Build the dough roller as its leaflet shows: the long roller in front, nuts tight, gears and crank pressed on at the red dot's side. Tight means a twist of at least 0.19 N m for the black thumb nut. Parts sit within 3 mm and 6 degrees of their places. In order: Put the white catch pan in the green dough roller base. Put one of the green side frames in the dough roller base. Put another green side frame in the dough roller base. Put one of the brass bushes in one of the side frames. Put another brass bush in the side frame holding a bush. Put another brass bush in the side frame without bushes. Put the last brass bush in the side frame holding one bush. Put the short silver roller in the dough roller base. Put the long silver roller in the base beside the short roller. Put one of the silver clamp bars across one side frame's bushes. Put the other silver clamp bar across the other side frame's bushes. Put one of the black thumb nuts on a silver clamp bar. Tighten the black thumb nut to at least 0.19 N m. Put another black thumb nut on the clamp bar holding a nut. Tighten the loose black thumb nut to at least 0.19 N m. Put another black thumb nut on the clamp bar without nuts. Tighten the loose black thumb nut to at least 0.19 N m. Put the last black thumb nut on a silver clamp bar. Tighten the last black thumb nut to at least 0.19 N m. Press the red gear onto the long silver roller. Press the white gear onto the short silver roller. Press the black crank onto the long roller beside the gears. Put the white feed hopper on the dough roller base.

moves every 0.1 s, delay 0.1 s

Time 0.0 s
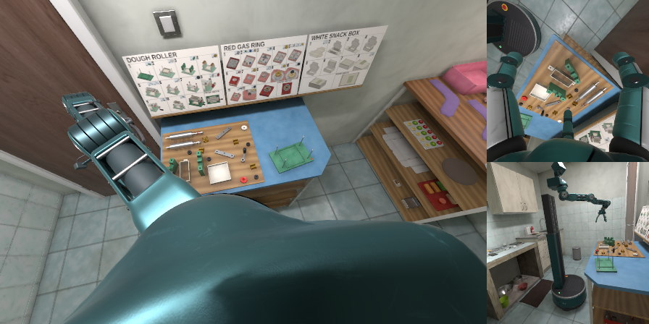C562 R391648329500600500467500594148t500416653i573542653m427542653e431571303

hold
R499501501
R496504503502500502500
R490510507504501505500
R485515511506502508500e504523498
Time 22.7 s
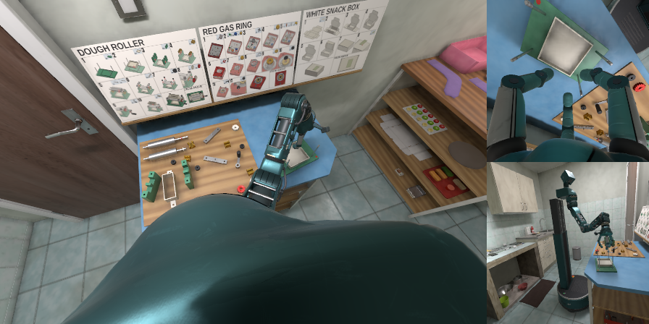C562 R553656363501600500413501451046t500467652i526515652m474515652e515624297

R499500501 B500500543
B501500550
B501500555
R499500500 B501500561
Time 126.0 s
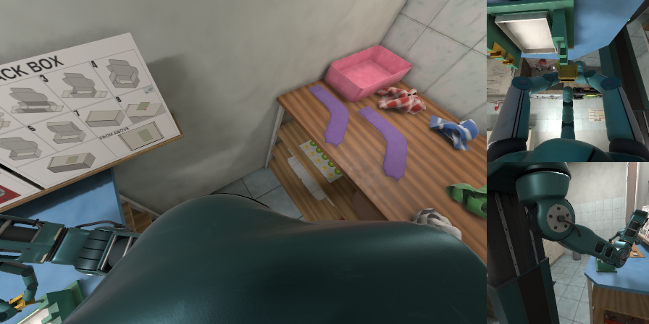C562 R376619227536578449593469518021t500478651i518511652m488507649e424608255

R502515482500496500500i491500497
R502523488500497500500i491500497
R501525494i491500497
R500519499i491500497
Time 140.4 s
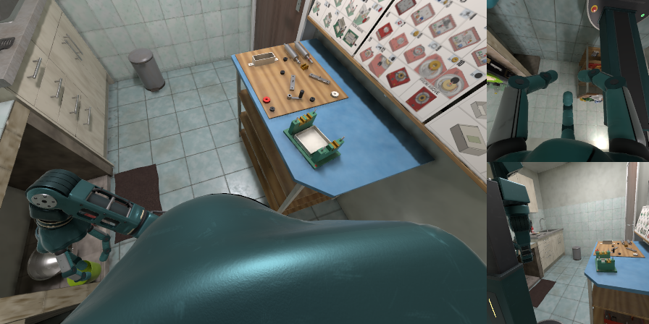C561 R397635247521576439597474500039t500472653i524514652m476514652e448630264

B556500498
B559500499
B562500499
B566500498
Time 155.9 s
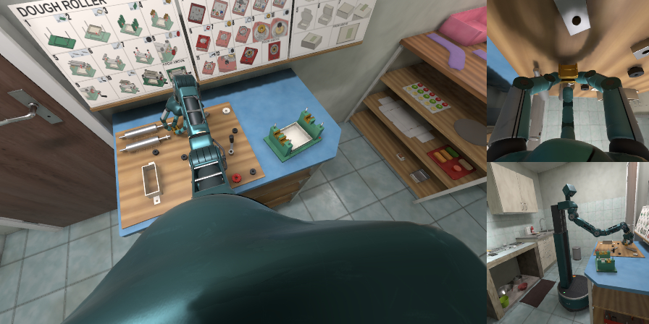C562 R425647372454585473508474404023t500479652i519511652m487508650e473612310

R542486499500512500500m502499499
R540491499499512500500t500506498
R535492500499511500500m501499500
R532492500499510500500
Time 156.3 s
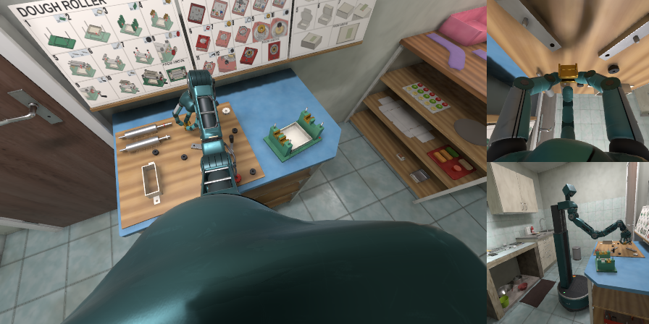C562 R442641372450585482490474404021t500479652i519511652m488507649e482617308

R534492500500510500500
R536492499500510499500i491495496
R537491499500511499500
R536492499499511500500
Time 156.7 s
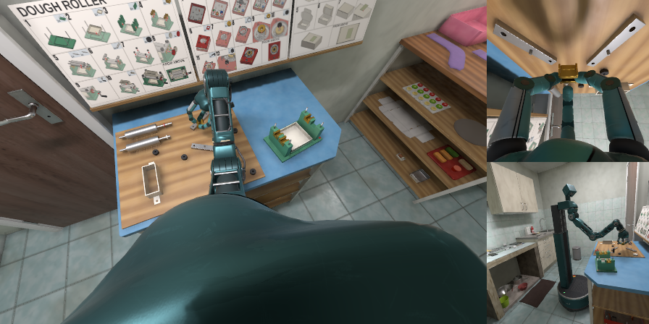C562 R455638372448585489478474406020t500479652i519511652m489506649e487619306

R534492500499510500500
R532492500500509500500
R533492500500510500500
R535492499500511500500
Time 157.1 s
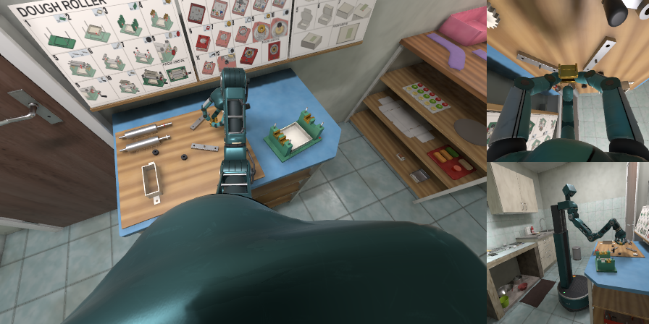C562 R469635372447585497464474410020t500479652i519511652m489506649e494620306

R537491499500511500500
R536491499500511500500
R534492500499510500500
R532493500499510499500
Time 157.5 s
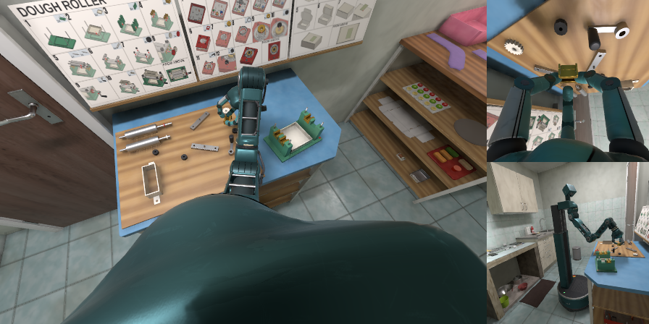C562 R484631372447584505450474417020t500479652i519511652m489506649e500621305

R533492500500510499500
R535491499500511500500
R536491499500511500500
R536491499500511500500
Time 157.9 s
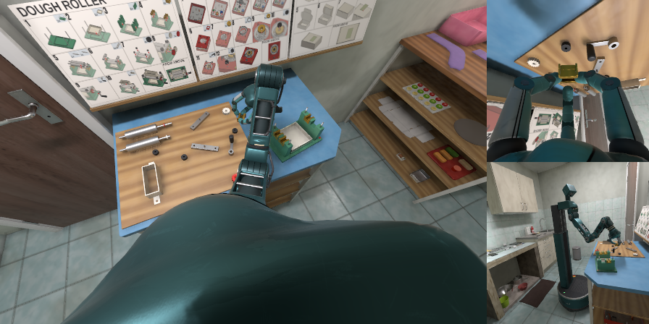C562 R498628372448585513439473426020t500479652i519511652m489506649e507620305

R534492500500510500500
R532492500500510500500
R534492500500510499500
R540490499500512499500
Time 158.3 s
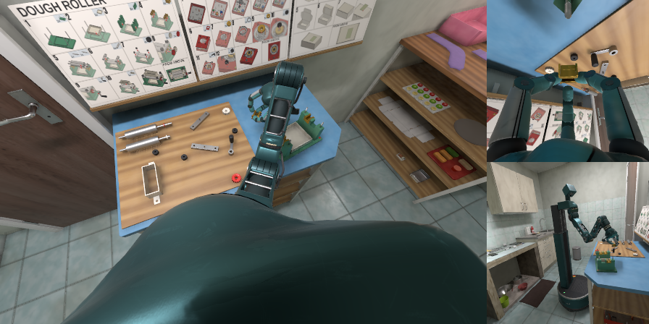C562 R512625372450584520428473436020t500479652i519511652m489506649e513618305

R545491499500514500500
R545494499500514500500
R541497499500513500500
R537500500500512500500
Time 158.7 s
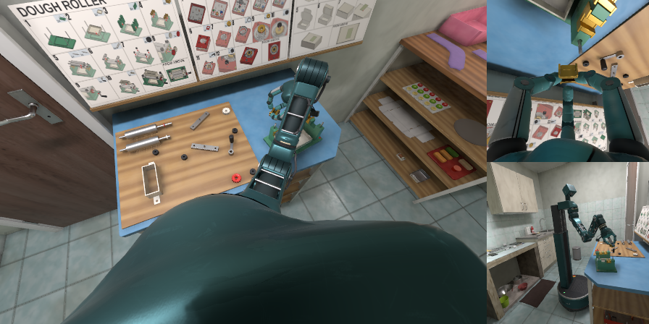C562 R529621372455585529418473450020t500479652i519511652m489506649e521615305

R535502500500511499500
R533503500500511499500
R533503499500511500500i490495496m501500500
R534503499500511500500
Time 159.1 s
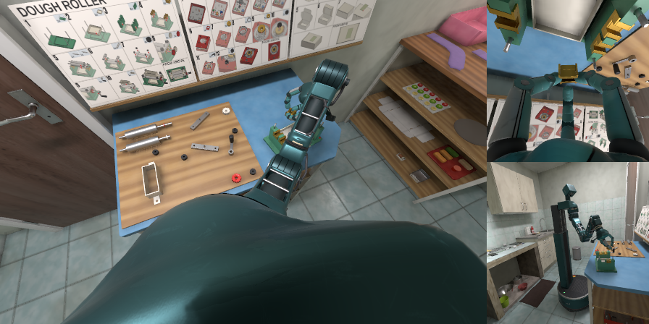C562 R546622373461585537410473466020t500479652i519511652m489506649e528613303

R536503499500511500500
R538504499500512500500
R539506500500512499500
R537511500500512499500
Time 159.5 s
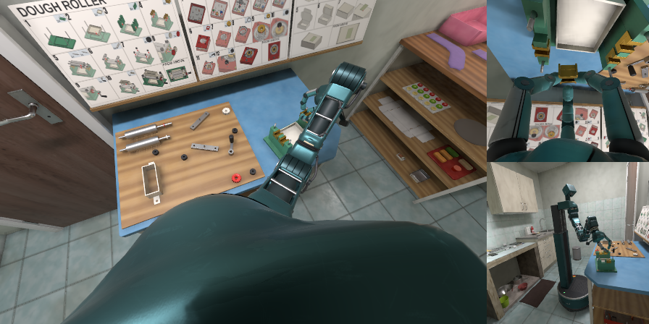C562 R559624372466584542406473479019t500479652i519511652m490506649e533611302

R530514500500510500500
R516516499
R505513499
R499508500
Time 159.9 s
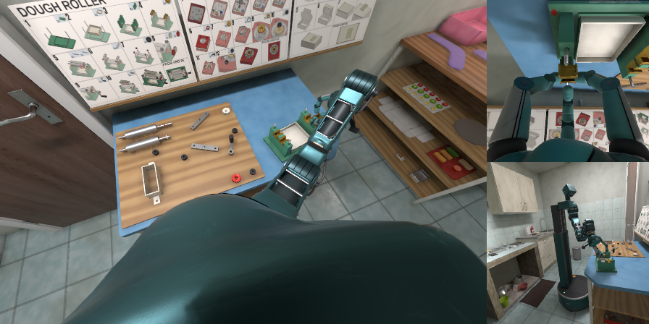C562 R572629372472584545404473491019t500479652i518511652m490506649e536610300

hold
Rt500507498i490495496
Ri490495496
Ri489495496
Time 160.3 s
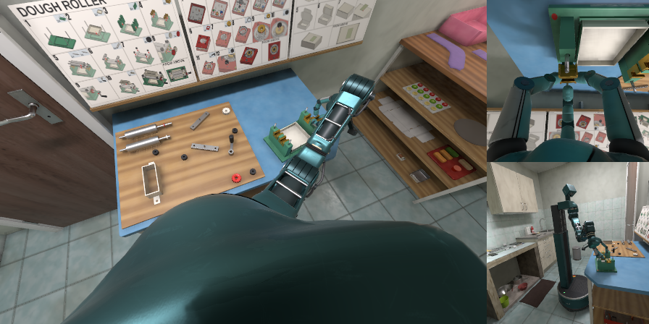C562 R572631373472585546404473491019t500479652i518511652m490506649e536611300

Ri489495495m501499499
hold
hold
R501500500499501500500
R501501501498501500500t500508497i489495495
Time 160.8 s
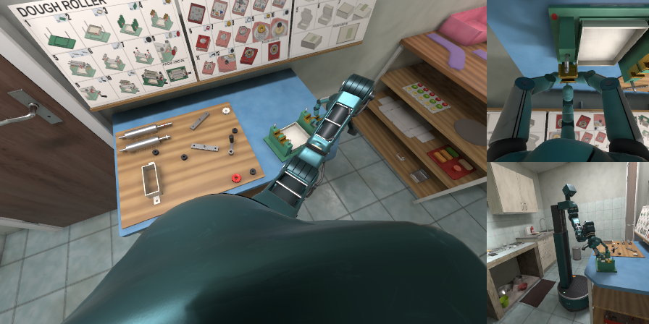C562 R572631372472585545404473491019t500479653i518511653m491505648e536611300

R500501501
R500502500499500500500
R500503500
R500503500i489495495
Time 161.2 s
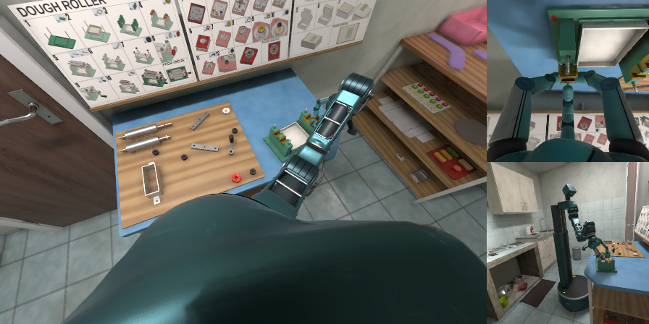C562 R572632373472586544404473493019t500479653i518511653m491505648e536610300

R500503500i489495495
R500503499i489495495
R500503499i489495495
Ri489495495
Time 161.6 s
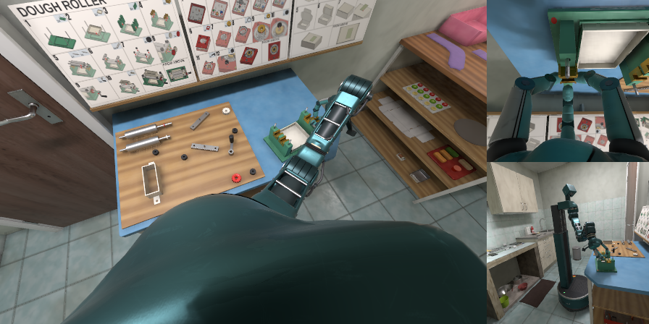C562 R572634373472586544404473493019t500480653i518511653m491505648e536611300

Ri489495495
Ri489495495
Ri489495495
Ri489495495
Ri489495495
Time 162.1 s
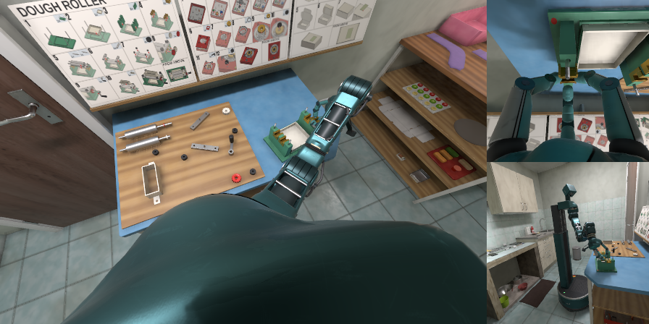C562 R572634373472585544404473493019t500480653i518511653m491505648e536611300

R500502499i489495495
R500506499i488495495
R500508499i488495495
R500508500i488495495
R500507500i488495495
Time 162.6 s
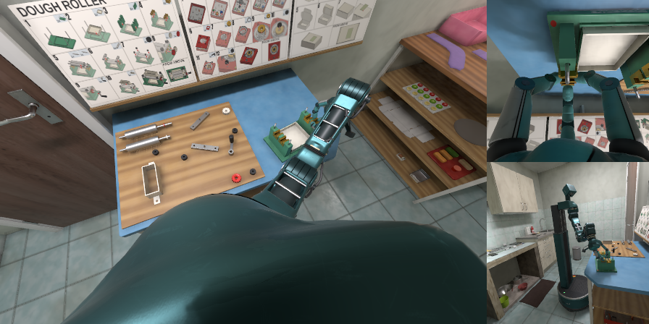C562 R572636373472585544404473493018t500480653i518511653m491505648e535612299

R500505500i488495495
Ri488495494
Ri488495494
Ri488495494
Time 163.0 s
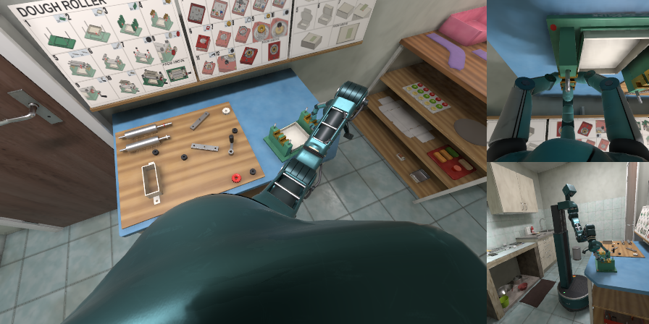C562 R572638373472585544404473493018t500480653i518511653m491505648e535613299

Ri488495495
R500500499i488495495
Ri488495495
Rt500505498i491496496
Rt500502499i497499499
Rt500499500i501500500m499500500
Rt500499500i501501500m499501500
Rt500498500i502501500m498501500
Rt500498500i502501500m497502501
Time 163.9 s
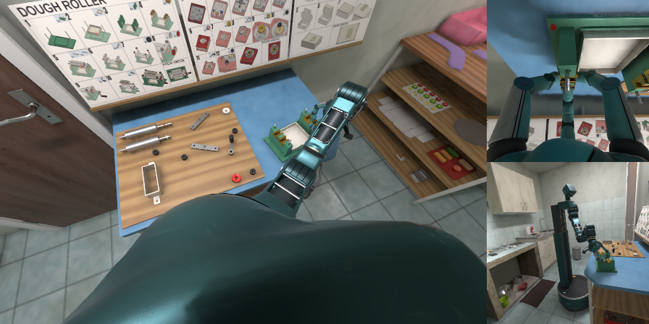C562 R572638373472585544404473493022t500477653i520511653m490506648e535613299

Rt500495500i505503500m494504502
Rt500496499m492505502
R500500500t500497499m492505502
Rt500500499i500500499m494504502
R500499501t500501500i499499500m496502502
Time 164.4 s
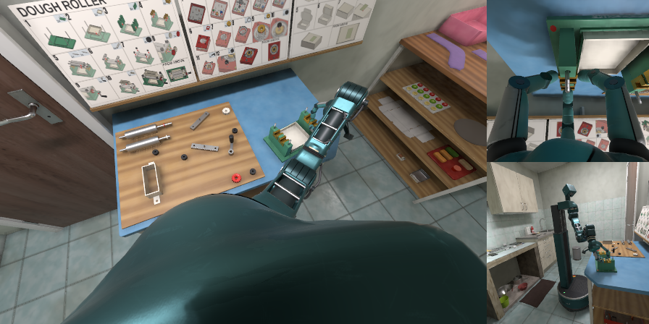C562 R572638373472586544404473493034t500473652i524514653m482510650e535613299

R500493501m497502501
R497487500t500496500i503502500m495503500
R484481498500498499500t500490500i508504500m490506500
R469479497500496498500t500488501i511506500m488507501
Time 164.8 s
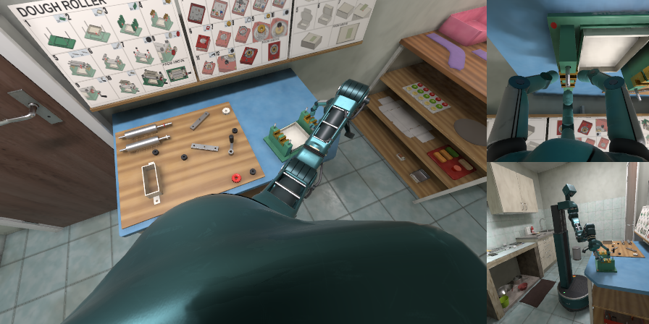C562 R572636373472585544404473493038t500473652i524514653m477513652e535612299

R459480496500494497500t500491500
R456484496500494497500
R459488496500495497500
R463490496500495497500
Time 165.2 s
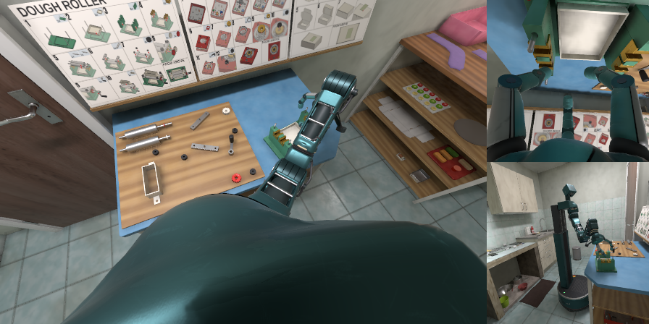C562 R557628371473586542404477486062t500461652i534520653m466520653e529615301

R459489496499494497500
R453488495499493497500
R451491495500493497500
R455496496500494497500
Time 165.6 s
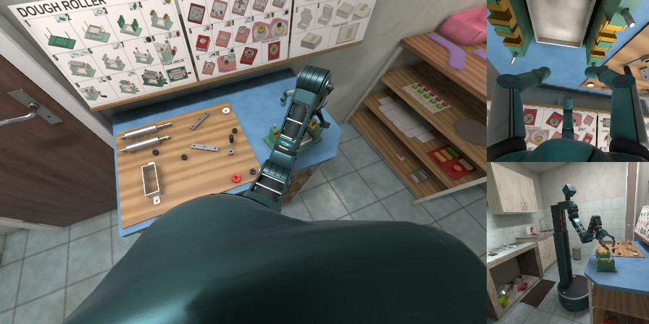C562 R540623369474588540404482479063t500460652i535520653m465520653e519618302

R460501496499495497500
R463503497499495497500
R465505497500495498500
R465505497501495498500
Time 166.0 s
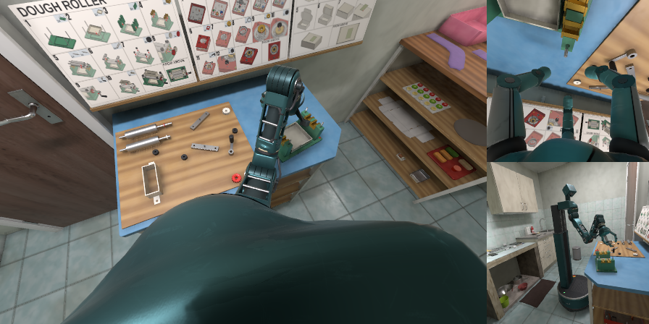C562 R523623368476589538405486472063t500460652i535520653m465520653e510622303

R463505496501494497500
R461505496500494497500
R463504497500495497500
R466504497500496497500
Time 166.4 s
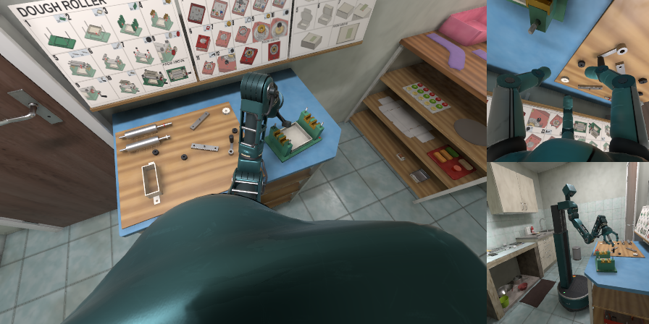C562 R508625366476590537407490464063t500460652i535520653m465520653e500625300

R465504497500495497500
R462504496500495497500
R462504496500495497500
R463504496500495498500
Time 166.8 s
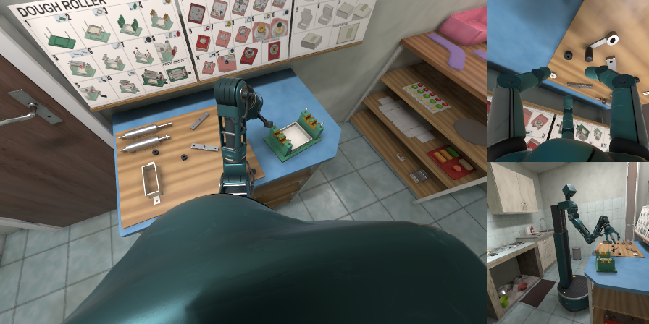C562 R493627365478591536409495458063t500460652i535520653m465520653e491627298

R465504496499495498500
R465503496499496498500
R463503496499495497500
R461504496500495497500
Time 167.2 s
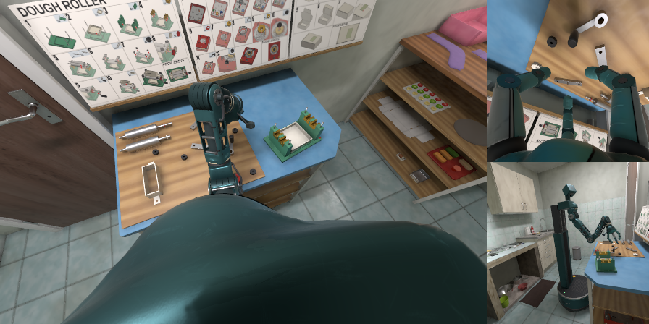C562 R478628363479592534412498453063t500460652i535520653m465520653e483627296

R463504496500495498500
R466504496500496498500
R465503496500495497500
R462504496500495497500
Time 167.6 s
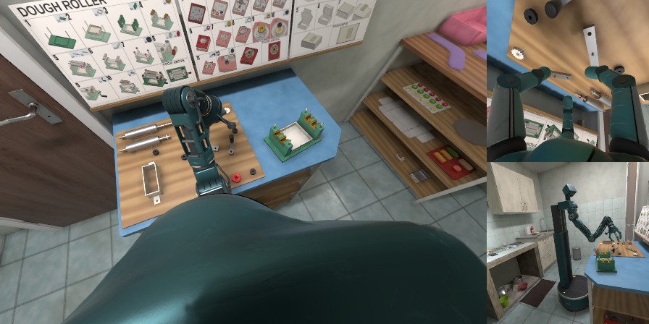C562 R463630362481593532415501447063t500460652i535520653m465520653e475627294

R462504496500495497500
R464504496500495498500
R465504496500495498500
R465504496500495498500
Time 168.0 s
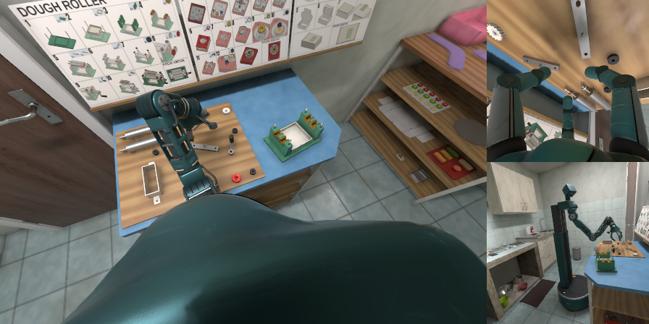C562 R448632360483594531419505441063t500460652i535520653m465520653e467626292

R463504496500495497500
R461504496500495497500
R463504496500495497500
R466504497500496498500
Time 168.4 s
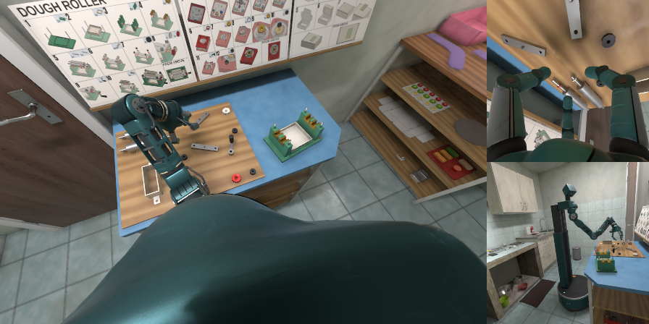C562 R432633358485594529424508436063t500460652i535520653m465520653e459623291

R465504497500495498500
R462504496500495497500
R462504495500495497500
R463504495500495497500
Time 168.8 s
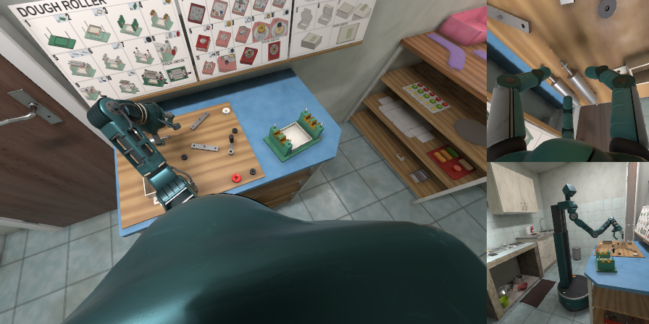C562 R418635357487595528429511431063t500460652i535520653m465520653e451619289

R461504496500495498500
R459504496500495498500
R467503497500495498500
R478502497
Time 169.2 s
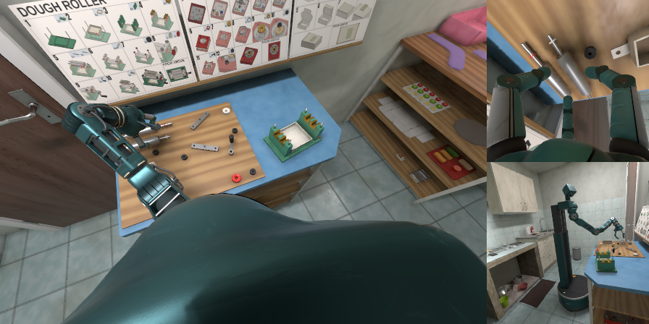C562 R402637355489596527434513426063t500460652i535520653m465520653e442613289

R490501499
R497500499501499500500
R501500500
R501500500500500500500
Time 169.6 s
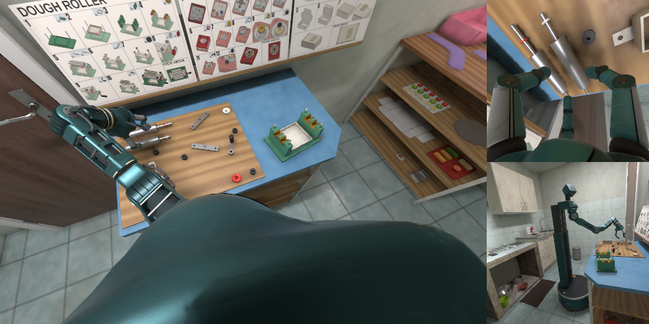C562 R396637355489596527437515424063t500460652i535520653m465520653e439610288

hold
hold
hold
R499504504
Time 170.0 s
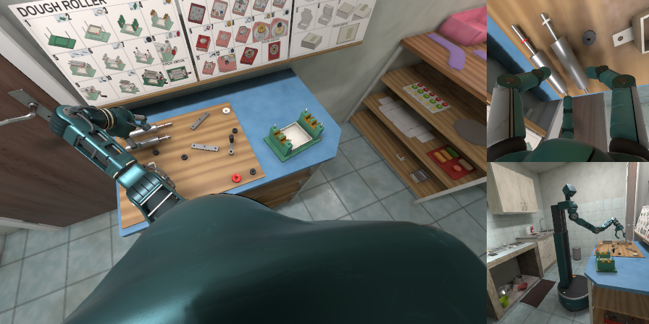C562 R396638355489596527437515424063t500460652i535520653m465520653e439610288

R498510507
R498519510500501500500
R498526510
R498528506
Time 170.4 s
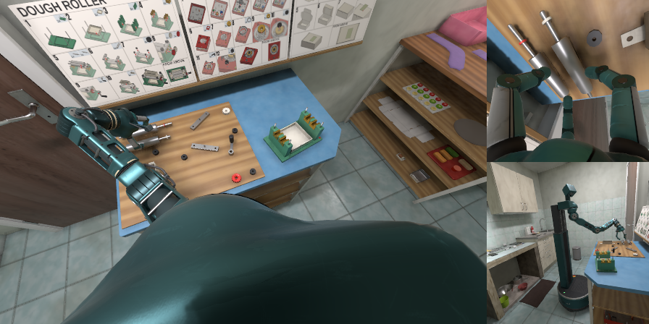C562 R395643358490596527436515424063t500460652i535520653m465520653e439609289

R499526502
R500520500
R500513500
R500506500
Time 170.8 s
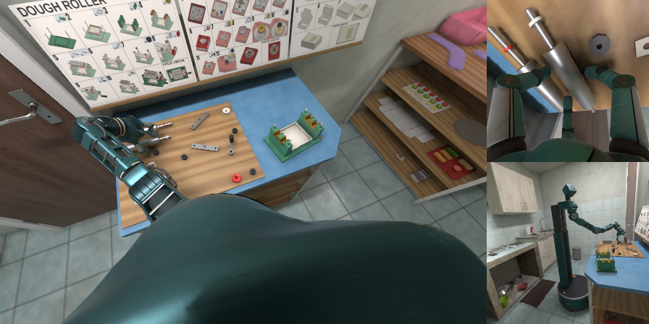C562 R395653359490596527436515424063t500460652i535520653m465520653e440610289

hold
Rt500502500i498499500m503498499
Rt500508500i493496500m508495499
Rt500511500i490494500m511494500
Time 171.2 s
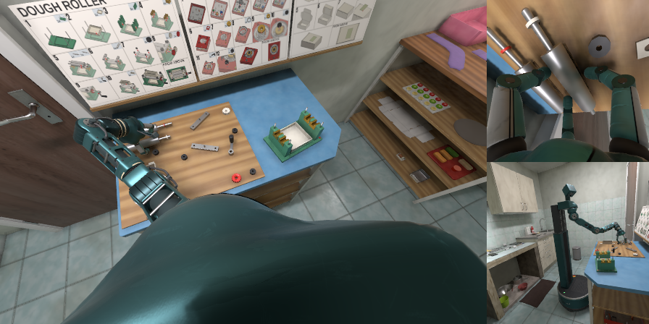C562 R395653359490596527436514424060t500461652i533519652m467519652e440610289

Rt500511500i490494500m510494500
Rt500501499i498499499m502499499
Rt500505497i491495496m507496496
Rt500510496i484491493m514492493
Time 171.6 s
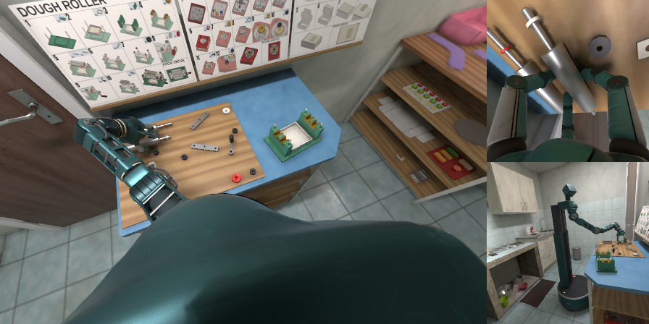C562 R395654359490596527436515424046t500469652i528516653m474515652e440610289

Rt500512496i481489492m516491493
hold
hold
hold
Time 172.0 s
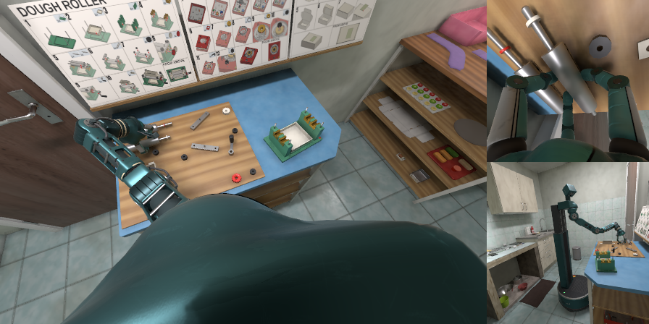C562 R395654359490596527436515424039t500474650i528516652m478513650e441610289

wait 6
R500498499
hold
hold
hold
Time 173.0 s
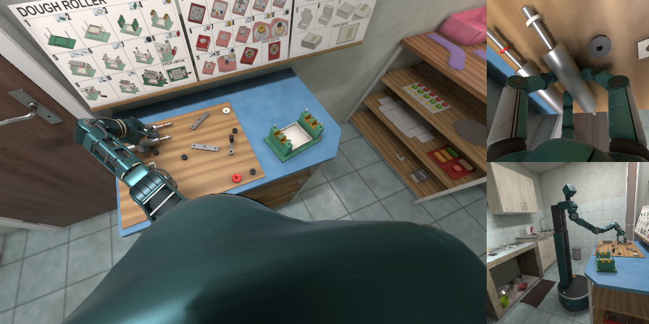C562 R395654359490596527436515424039t500475650i528516653m479512650e441610289

R501495499
R501491500
R500485500
R500482500
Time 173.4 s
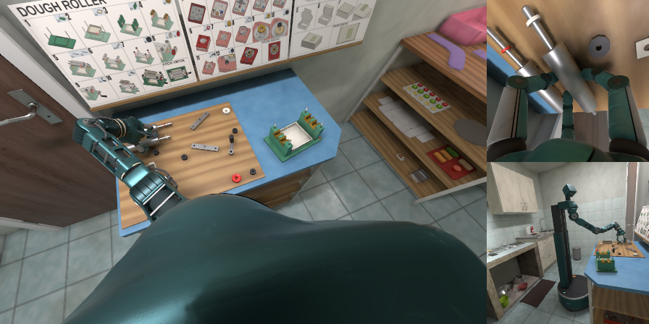C562 R395652358490596527436515424038t500475650i529516653m479512650e441610289

R500482499
R500486500
R500492500
hold
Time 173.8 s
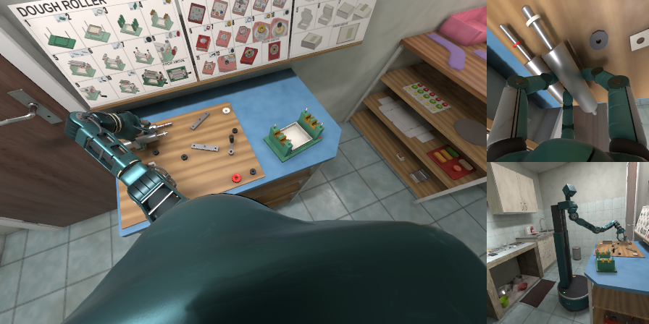C562 R395646358490596527436515424038t500475650i529517653m480512650e440609289

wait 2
R501498499
hold
Re499503501
R500498500e498505502
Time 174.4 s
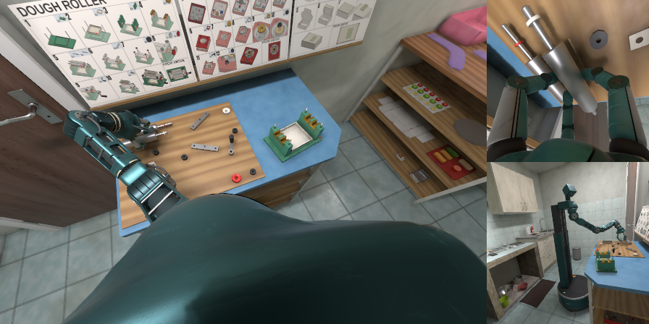C562 R395646358490596527436515424038t500475650i529517653m480512650e440609289

R500497500e497508502
Re497509502
Re497511503
Re496511503
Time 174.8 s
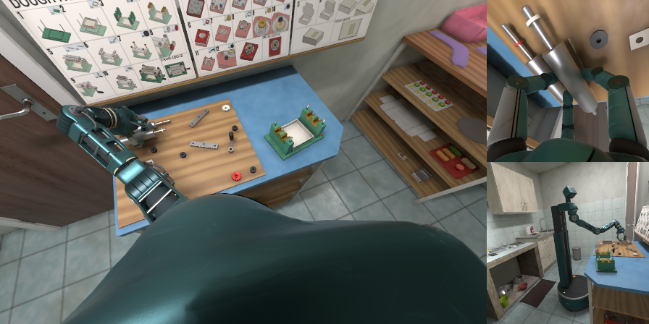C562 R395640358490596527436515424038t500475650i529517653m480512650e439607290

Re496512503
Re496512503
Re495512504
Re495512504
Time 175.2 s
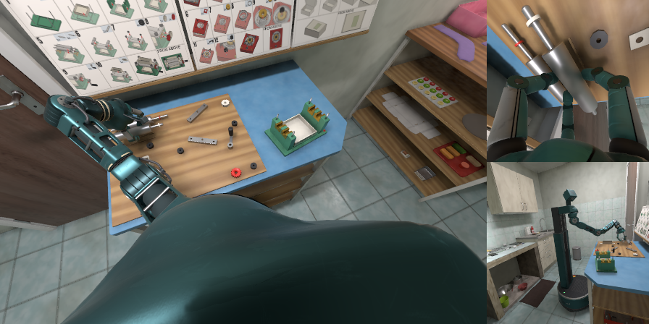C562 R395632358490596527436515424038t500475650i529517653m480512650e438604291

Re495512504
Re495511504
Re495510504
Re496508503
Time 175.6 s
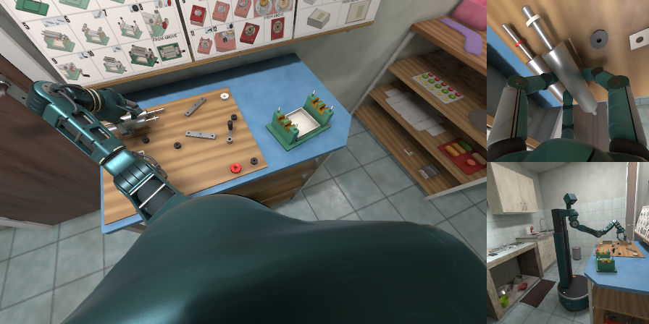C562 R395623358490596527436515424038t500475650i529517653m480512650e436600292

Re497507503
R500499499e497506502
Re498504502
hold
